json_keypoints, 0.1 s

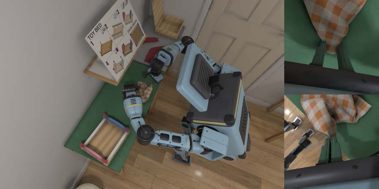R 510 -83 885, 0 -1 -100, 88 -47 0, 2. L 613 109 794, 0 0 -100, -82 57 0, 26. Base. Camera 363 648 1965, 15 -48 -86, -92 -39 6
{"right": {"points": [510.0, -82.0, 1004.8, 499.8, -77.5, 884.8, 519.5, -88.1, 884.8]}, "left": {"points": [613.0, 109.0, 914.2, 594.3, 122.4, 794.1, 632.2, 95.8, 794.2]}, "base": [0.0, 0.0, 0.000]}

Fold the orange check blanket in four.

{"right": {"points": [510.6, -82.0, 1004.4, 500.9, -77.9, 884.4, 519.4, -87.8, 884.4]}, "left": {"points": [614.3, 107.7, 911.2, 599.0, 118.9, 791.3, 628.7, 98.1, 791.1]}, "base": [0.0, -0.1, 0.000]}
